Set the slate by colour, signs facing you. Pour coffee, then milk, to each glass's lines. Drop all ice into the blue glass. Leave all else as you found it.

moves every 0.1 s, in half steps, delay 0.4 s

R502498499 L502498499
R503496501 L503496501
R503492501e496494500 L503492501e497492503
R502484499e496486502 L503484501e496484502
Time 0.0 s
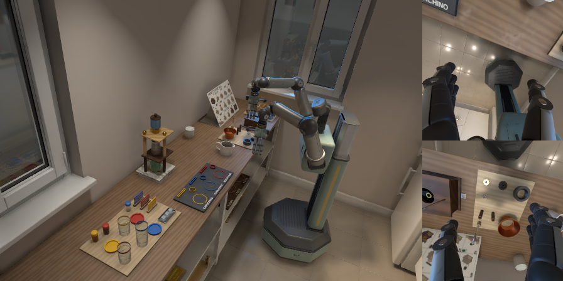C531 R598748768501600500481500402126t500425645i523574647m500574647r477574647e674685775 L599760670500600500520500598126t500576645i523426647m500426647r477426647e650689613

R504476498e496478502 L502476499e496478502
R504470500e497472499 L502470499e496472502
R503462501e497464497 L502462499e497464503
R502456499e496460495 L503456501e499458503
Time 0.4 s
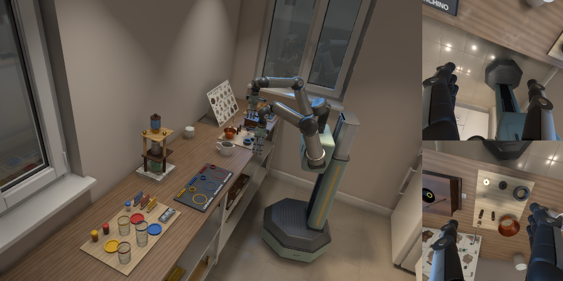C531 R598746768501600500481500402126t500425645i523574647m500574647r477574647e674684775 L599759670500600500520500598126t500576645i523426647m500426647r477426647e650687613

R502450499e494458491 L503450501e500456504
R502446499e495458487 L502446499e500454506
R503450501e496458491 L502450499e500456506
R503456501e497458497 L502456499e499458503
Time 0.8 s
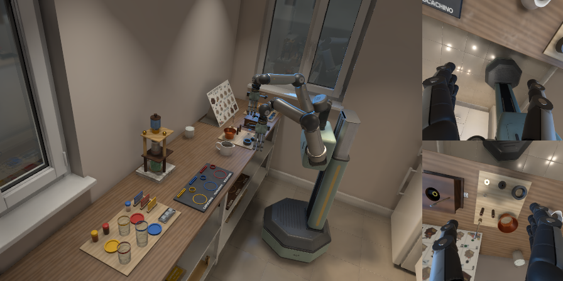C531 R599738768501600500481500402126t500425645i523574647m500574647r477574647e674676775 L599751670500600500520500598126t500576645i523426647m500426647r477426647e650679613

R503460501e496460500 L503460501e496460502
R502460499e496462500 L503458501e496460502
R502458499e495460498 L502456499e497458503
R503456501e497460497 L502456499e497458503
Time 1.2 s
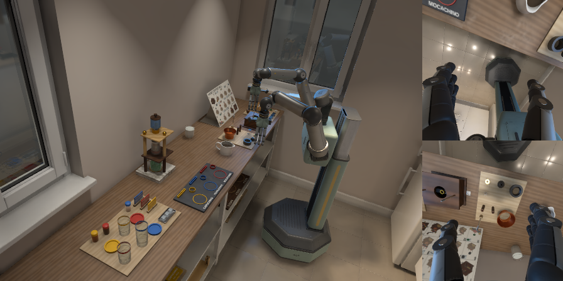C531 R599729768501600500481500402126t500425645i523574647m500574647r477574647e674669773 L599741670500600500520500598126t500576645i523426647m500426647r477426647e651672613

R503458501e496460500 L503458501e497460503
R502456499e495460498 L503456501e497458503
R502454499e496458495 L502454499e499456503
R503456501e496460500 L502456499e496458502
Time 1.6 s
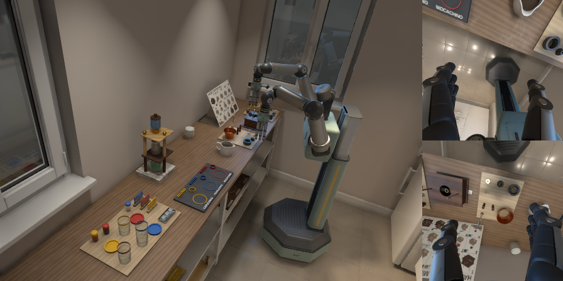C531 R598719768501600500481500402126t500425645i523574647m500574647r477574647e674657773 L599731670500600500520500598126t500576645i523426647m500426647r477426647e651660613

R504456500e496460500 L504456500e497458503
R502458499e497460499 L503458501e497458503
R502456499e496458495 L503454501e497458503
R504458500e495460498 L502458499e496460502
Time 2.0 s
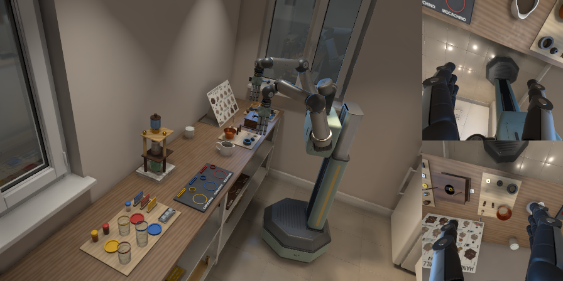C531 R598710768501600500481500402126t500425645i523574647m500574647r477574647e674650773 L599723670500600500520500598126t500576645i523426647m500426647r477426647e651653613

R504458500e496460500 L502458499e496460502
R502458499e495460498 L504458498e499460503
R502458499e496460500 L503458501e497458503
R503458501e496460500 L503458501e497458503
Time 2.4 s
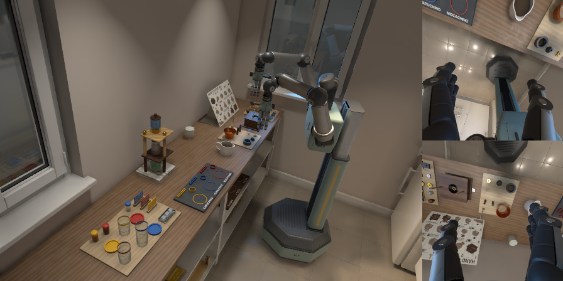C531 R598700768501600500481500402126t500425645i523574647m500574647r477574647e674639773 L599712670500600500520500598126t500576645i523426647m500426647r477426647e651642613

R503456501e495460498 L503456501e497458503
R503456501e495460498 L503456501e497458503
R504458498e496460500 L502456499e496458502
R504456500e497460497 L504456498e497458503
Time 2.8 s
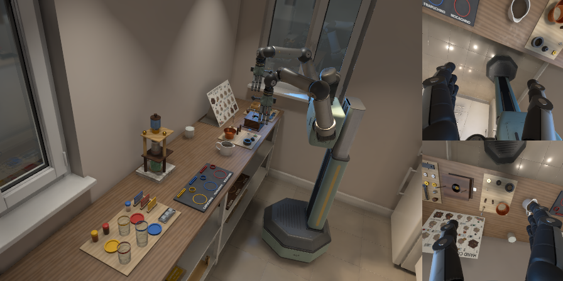C531 R598691768501600500481500402126t500425645i523574647m500574647r477574647e674630773 L599703670500600500520500598126t500576645i523426647m500426647r477426647e651633613

R503458501e497460497 L504458500e497460503
R503458501e495460498 L503458501e497458503
R504458500e495460498 L502456499e497460503
R502456499e495460498 L502456499e497460503
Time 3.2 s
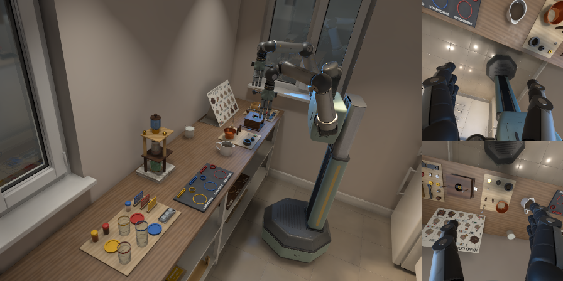C531 R598682768501600500481500402126t500425645i523574647m500574647r477574647e674620773 L599694670500600500520500598126t500576645i523426647m500426647r477426647e651624613

R502456499e495460498 L503456501e497458503
R504460498e496460500 L503460501e496458502
R504464500e496462506 L504464500e494462500
R503468501e496464512 L504468500e490464497
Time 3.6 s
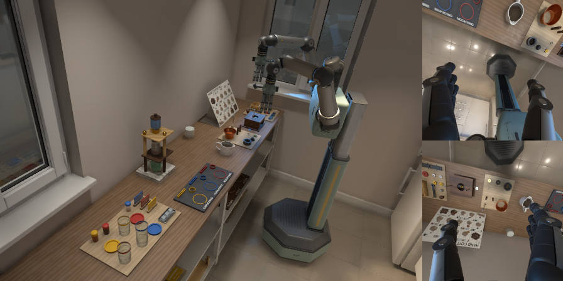C531 R598674768501600500481500402126t500425645i523574647m500574647r477574647e674614773 L599686670500600500520500598126t500576645i523426647m500426647r477426647e651617613

R503476501e495474509 L503476501e494472500
R504484500e496486502 L503484501e497484503
R504492500e496496495 L502492499
hold
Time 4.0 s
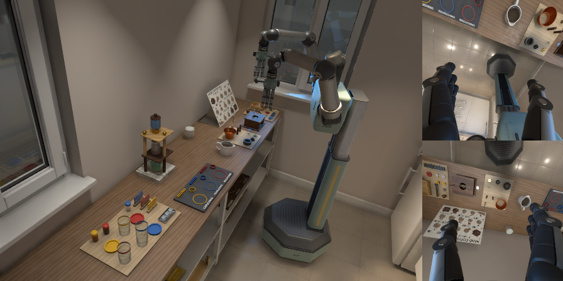C531 R598665768501600500481500402126t500425645i523574647m500574647r477574647e674602775 L599677670500600500520500598126t500576645i523426647m500426647r477426647e650606613

hold
hold
hold
B500504498
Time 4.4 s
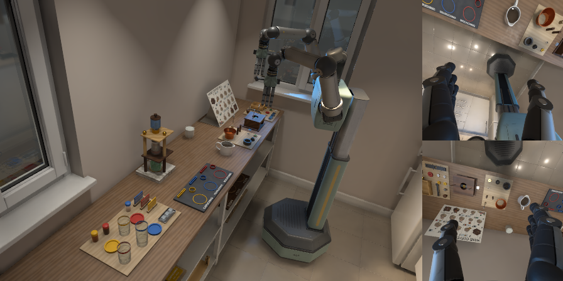C531 R598663768501600500481500402126t500425645i523574647m500574647r477574647e674600776 L599675670500600500520500598126t500576645i523426647m500426647r477426647e650604612

B500510496
B500516494
B501522491
B501528489
B501533487
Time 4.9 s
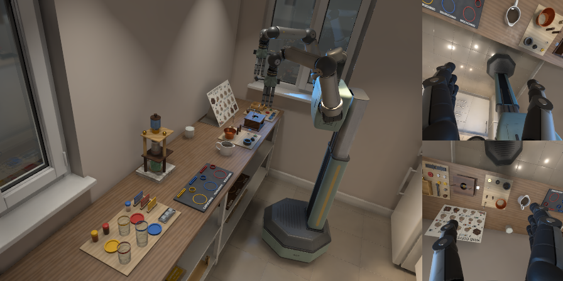C531 R599663768501600500481500402126t500425645i523574647m500574647r477574647e674600774 L599675670500600500520500598126t500576645i523426647m500426647r477426647e649604611

B501538485
L504498498 B501543482
B501548480
B502552479
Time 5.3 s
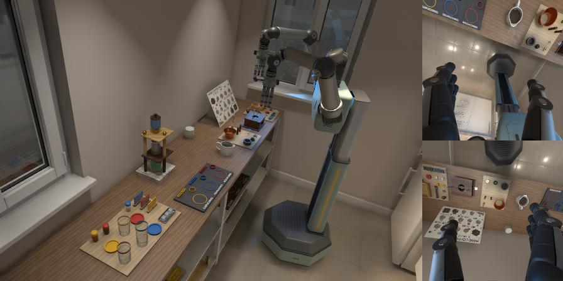C531 R599663762501600500478500402126t500425645i523574647m500574647r477574647e674600767 L596675664500600500523500597126t500576645i523426647m500426647r477426647e646604605

B502556477
B502560475
B502563474
B503566474
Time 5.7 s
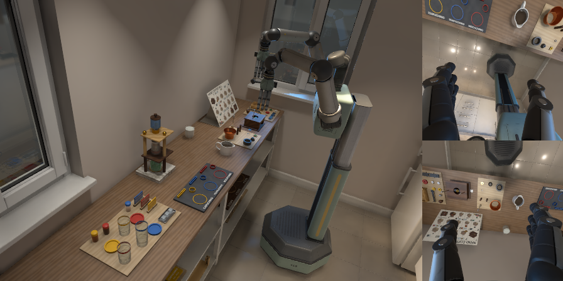C531 R598663751501600500473500404126t500425645i523574647m500574647r477574647e674600752 L591675653500600500528500596126t500576645i523426647m500426647r477426647e637604591

B503568473
B503570472
B503570471
B503570471
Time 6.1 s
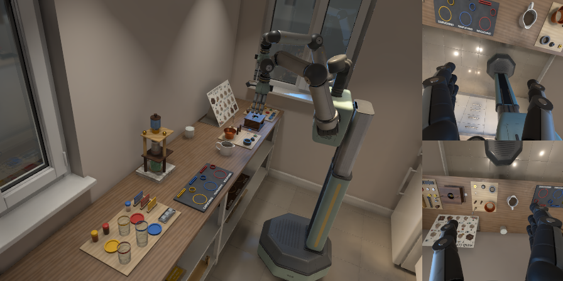C531 R596663732501600500465500406126t500425645i523574647m500574647r477574647e671600724 L581675635500600500536500593126t500576645i523426647m500426647r477426647e620604567

B502571471
B502571471
B503570471
B503567473
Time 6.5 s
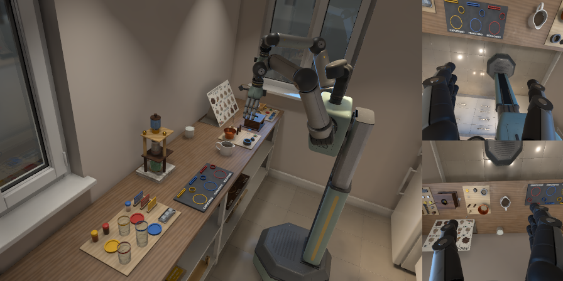C531 R592663712501600500457500410126t500425645i523574647m500574647r477574647e666600698 L568675617500600500543500590126t500576645i523426647m500426647r477426647e601604547

B503566473
B502563474
B502561475
B502557477
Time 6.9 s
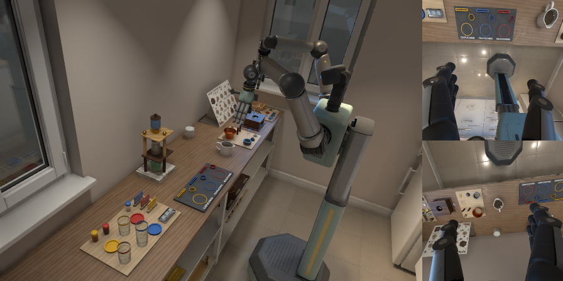C531 R586663693501600500450500414126t500425645i523574647m500574647r477574647e659600673 L555675601500600500551500586126t500576645i523426647m500426647r477426647e581604528

B502554478
B502550480
R503500501 B501544482
B501540484
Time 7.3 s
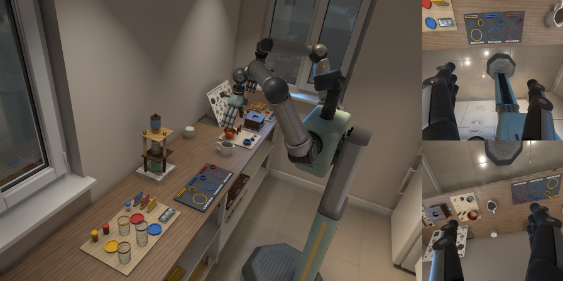C531 R580663677501600500443500418126t500425645i523574647m500574647r477574647e651600652 L541675587500600500558500582126t500576645i523426647m500426647r477426647e563604513

B501535486
B501530488
B500523490
B500517493
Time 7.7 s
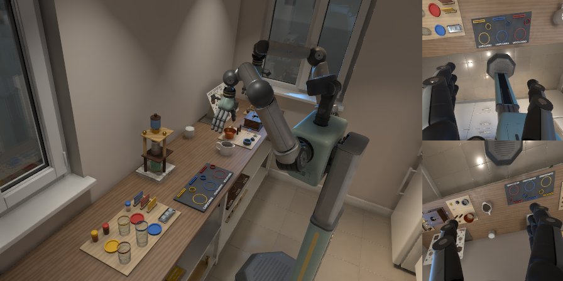C531 R574663666501600500439500421126t500425645i523574647m500574647r477574647e645600640 L531675579500600500562500579126t500576645i523426647m500426647r477426647e551604505

B500511495
B500506498
hold
hold
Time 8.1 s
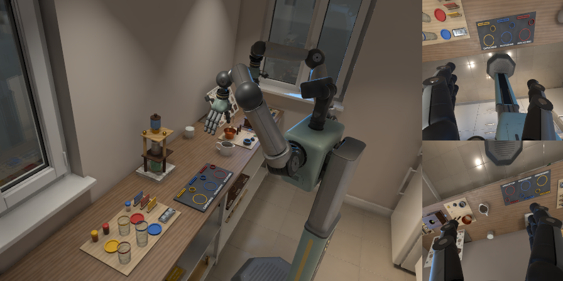C531 R570663659501600500436500423126t500425645i523574647m500574647r477574647e641600630 L524675573500600500565500576126t500576645i523426647m500426647r477426647e541604498

hold
hold
hold
L498500494500494500500t500497500i500503500m500503500r500503500
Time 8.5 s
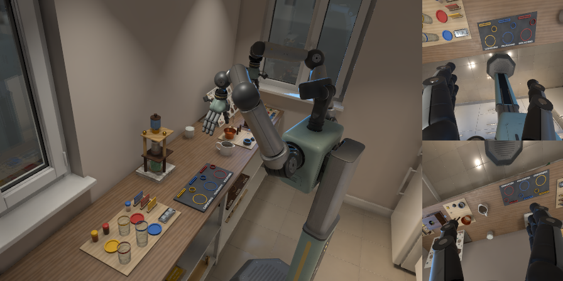C531 R570663657501600499435500424126t500425645i523574647m500574647r477574647e639600627 L522675572500600500565500576126t500576645i523426647m500426647r477426647e539604497

L492502490499488498500t500494500i500506500m500506500r500506500
L481504486499476498500t500491500i500509500m500509500r500509500
L473508481499466498500t500490500i500510500m500510500r500510500
L465510473497458497500t500490500i500510500m500510500r500510500
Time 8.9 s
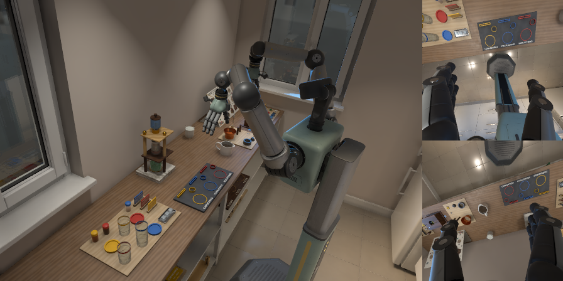C531 R570663657501600499435500424126t500425645i523574647m500574647r477574647e639600627 L522675572500600500565500576126t500576645i523426647m500426647r477426647e539604496

L460512471496452495500t500492500i500510500m500510500r500510500e492506497
L459514469498450494500t500494500i500511500m500511500r500511500e497504493
L459512469498450496500t500494500i500511500m500511500r500511500e489510489
L461514468498450496500t500493500i500511500m500511500r500511500e480516489
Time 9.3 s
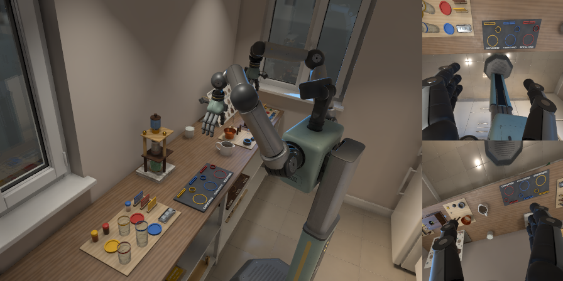C531 R570663657501600499435500424126t500425645i523574647m500574647r477574647e639600627 L517677569502600499549500587111t500565645i523437647m500437647r477437647e536606495

L460516471500452496500t500492500i500511500m500511500r500511500
L459518469500450496500t500492499i500510500m500510500r500510500
L460518471500450496500t500491499i500505500m500505500r500505500
L460516471500452496500t500490500i500504500m500504500r500504500
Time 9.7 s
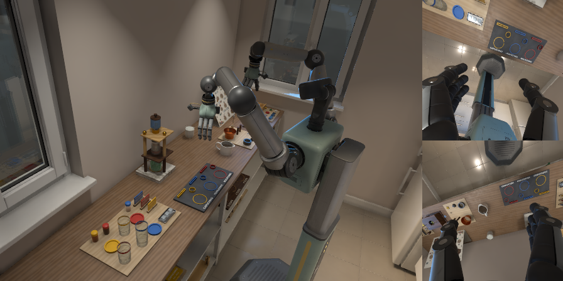C531 R570663657501600499435500424126t500425645i523574647m500574647r477574647e639600627 L508680562506600499513500599090t500558646i523450647m500450647r477450647e534608492

L461518468500452496500t500490500
L462518470501450497500t500498500i500503500m500503500r500503500
L462520470501450497500t500489499i500508499m500508499r500508499
L462522470503452497500t500499500i500500499m500500499r500500499
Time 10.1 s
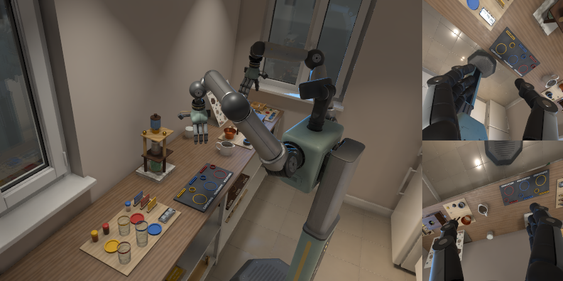C531 R570663657501600499435500424126t500425645i523574647m500574647r477574647e639600627 L499684556510599503476500597072t500549645i523460647m500460647r477460647e528613487

L462522470503452497500t500497500i500500499m500500499r500500499
L462522470503450497500i500496500m500496500r500496500e486526476
L462524470503450497500e488526475
L463524472504452498500e487530473
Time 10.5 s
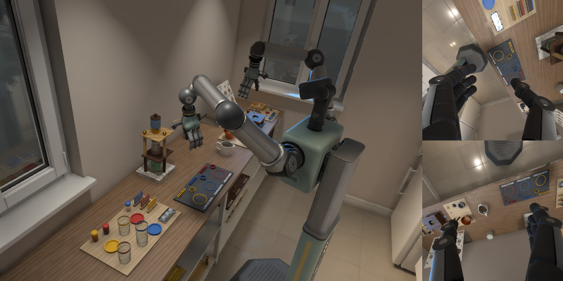C531 R570663657501600499435500424126t500425645i523574647m500574647r477574647e639600627 L489688549511599508442500581058t500541645i523465646m500465646r477465646e524620481

L463524472504452498500
L463524472504450498500
L462528470504450500500
L463528472504452500500
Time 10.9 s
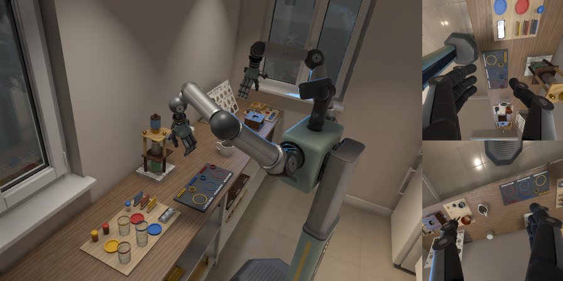C531 R570663657501600499435500424126t500425645i523574647m500574647r477574647e639600627 L481693544510598514419500558060t500540645i523462646m500462646r477462646e522624476

L465528471504450500500
L465528471504450500500
L465528471505452502500
L463530472505452502500
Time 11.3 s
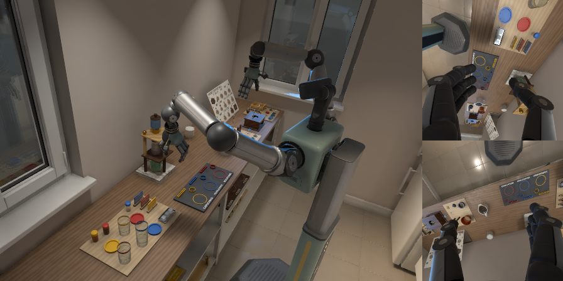C531 R570663657501600499435500424126t500425645i523574647m500574647r477574647e639600627 L471700537504598521402500520061t500540645i523462646m500462646r477462646e519634467

L463532472505450502500
L463534472503450503500e491548482
L463532472503450503500e491546484
L462534470503450503500
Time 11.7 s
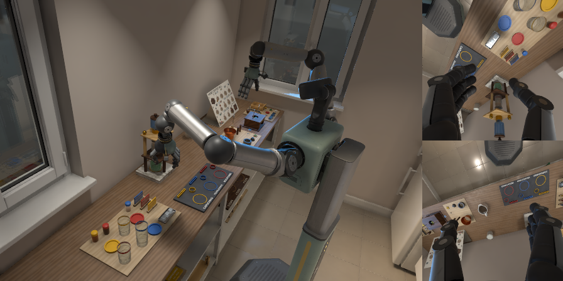C531 R570663657501600499435500424126t500425645i523574647m500574647r477574647e639600627 L463706531497597525401500487061t500540645i523462646m500462646r477462646e518641462

L463534474504452505500
L465536473504452505500e493532494
L465534473504452505500
L468534474502454504500
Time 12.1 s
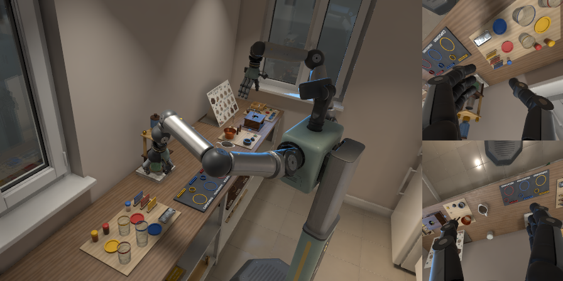C531 R570663657501600499435500424126t500425645i523574647m500574647r477574647e639600627 L453714524485596525415501447061t500540645i523462646m500462646r477462646e517652456

L472526479502462504500
L481518486502472504500
L490512491502482504500e493514505
hold
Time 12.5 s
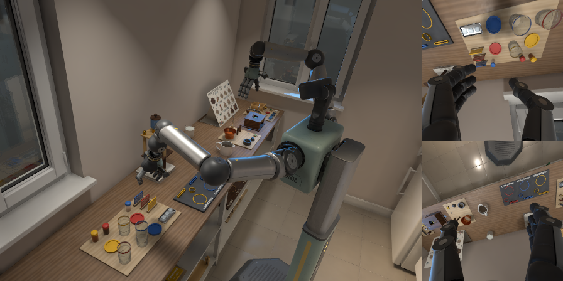C531 R570663657501600499435500424126t500425645i523574647m500574647r477574647e639600627 L444723518475595520439501421061t500540645i523462646m500462646r477462646e516658455

hold
hold
hold
hold
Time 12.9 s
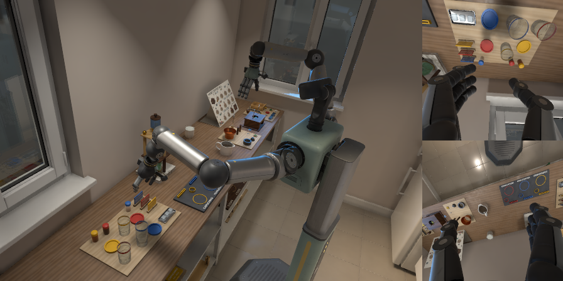C531 R570663657501600499435500424126t500425645i523574647m500574647r477574647e639600627 L439727515470594516455501411061t500540645i523462646m500462646r477462646e515660455

hold
hold
L506496500
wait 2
L504496500
hold
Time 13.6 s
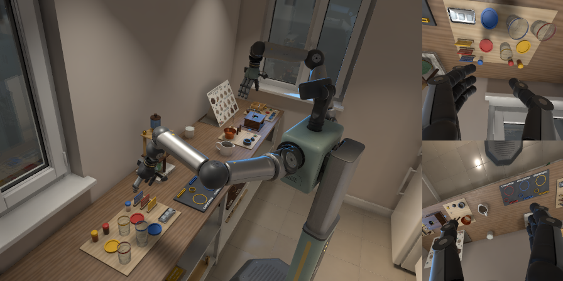C531 R570663657501600499435500424126t500425645i523574647m500574647r477574647e639600627 L439727515470594516455500411061t500540645i523462646m500462646r477462646e515660455

B499502497
B498510487
B495523471
B493536455
B491546444
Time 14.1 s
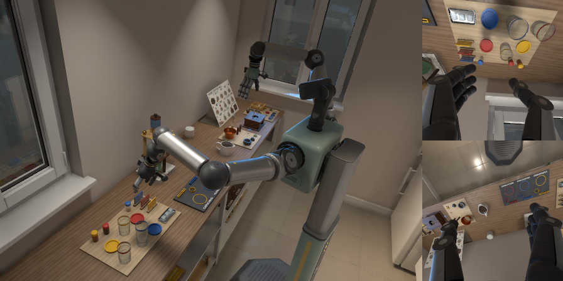C531 R570663657501600499435500424126t500425645i523574647m500574647r477574647e639600627 L440726515469594516455500411061t500540645i523462646m500462646r477462646e515660454

B490551438
B490552436
B491549439
B492542448
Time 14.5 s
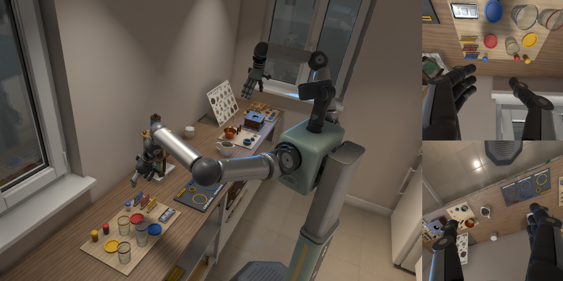C531 R578663655501600499428500431126t500425645i523574647m500574647r477574647e643600614 L434726526471594519446500416061t500540645i523462646m500462646r477462646e499660458

L507496506498500501500 B494532459
B496518476
hold
hold
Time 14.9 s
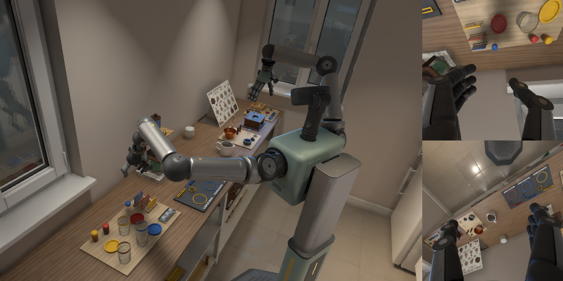C531 R587662643501600500416501445126t500425645i523574647m500574647r477574647e646600593 L423727544475594524431501427061t500540645i523462646m500462646r477462646e476660466

hold
hold
hold
hold
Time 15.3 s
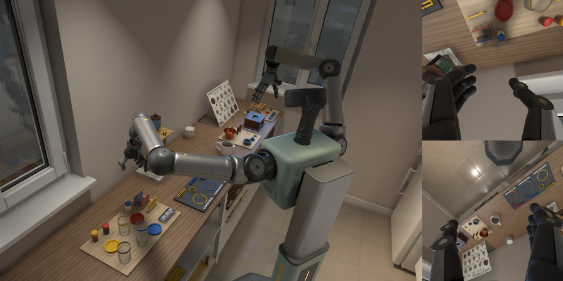C531 R591663641501600499413500450126t500425645i523574647m500574647r477574647e647600589 L420727551477594525427500431061t500540645i523462646m500462646r477462646e471660469

hold
hold
hold
hold
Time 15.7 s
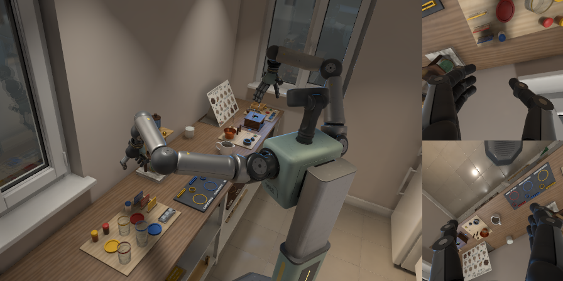C531 R591663641501600499413500450126t500425645i523574647m500574647r477574647e646600589 L421727552477594525427500431061t500540645i523462646m500462646r477462646e471660468

L503492497
L500490494500498500500
L493494483500492500500
L489504472499486498500t500498499i500502500m500502500r500502500
